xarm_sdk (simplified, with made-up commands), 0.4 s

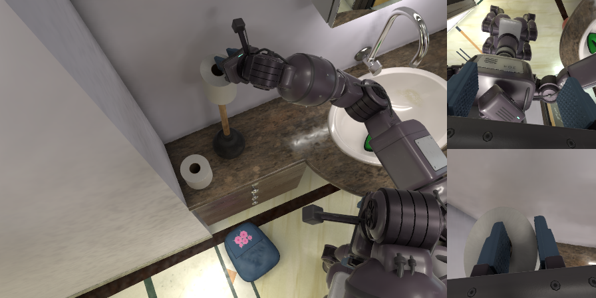R 799 -409 527, 77 -36 -53, -47 -88 -8, 31. L 386 -54 675, 0 0 -100, 0 -100 0, 94. Camera 530 89 1296, 21 -31 -93, -92 -38 -8
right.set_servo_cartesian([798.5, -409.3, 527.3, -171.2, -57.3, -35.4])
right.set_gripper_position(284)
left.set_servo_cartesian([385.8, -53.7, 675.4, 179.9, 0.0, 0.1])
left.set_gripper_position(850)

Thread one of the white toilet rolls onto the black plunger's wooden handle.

right.set_servo_cartesian([795.9, -411.2, 464.0, -171.0, -57.3, -35.5])
right.set_gripper_position(227)
left.set_servo_cartesian([385.2, -53.4, 675.8, 179.9, 0.0, 0.1])
